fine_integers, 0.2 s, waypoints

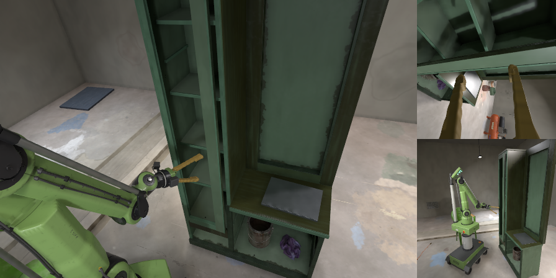R 336 -425 883, 33 -88 -35, 12 -33 94, 96. Camera -437 -227 1639, 75 -25 -61, -38 -92 -9
33604,-42514,88320,19024,3394,2377,9600

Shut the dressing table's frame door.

done
